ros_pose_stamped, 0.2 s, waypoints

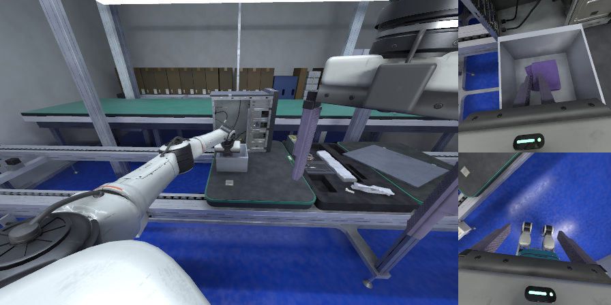R 365 73 348, 0 0 -100, 0 -100 0, 128. L 658 640 33, 37 37 -85, 71 -70 0, 20. Camera 132 67 502, 60 64 -48, 73 -68 0
right_pose: {position: {x: 0.3654, y: 0.0733, z: 0.3483}, orientation: {x: -1.000, y: 0.000, z: 0.000, w: 0.000}}
right_gripper: {position: 0.1280}
left_pose: {position: {x: 0.6578, y: 0.6396, z: 0.0332}, orientation: {x: -0.889, y: -0.370, z: -0.250, w: 0.103}}
left_gripper: {position: 0.0203}

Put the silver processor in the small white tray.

right_pose: {position: {x: 0.3655, y: 0.0731, z: 0.3483}, orientation: {x: -1.000, y: 0.000, z: 0.000, w: 0.000}}
left_pose: {position: {x: 0.6505, y: 0.6464, z: 0.0342}, orientation: {x: -0.889, y: -0.370, z: -0.250, w: 0.102}}
